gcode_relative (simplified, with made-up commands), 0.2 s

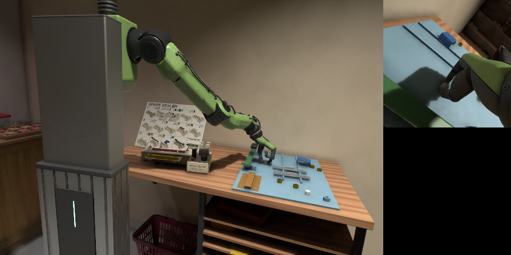R 453 -618 845, 0 0 -100, 0 -100 0, 6, tips 15 31 124, 16 59 125, 6 44 70, -10 41 62. Base. Camera -746 -489 1235, 96 21 -20, 22 -97 4

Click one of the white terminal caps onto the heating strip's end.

G91 G1 X0.3 Y0.0 Z6.8 A-0.4 B0.4 C0.0 S0.0
M100 (index) -0.5 -1.2 0.3
M100 (middle) 0.0 0.1 -1.3
M100 (ring) 0.0 0.0 -1.5
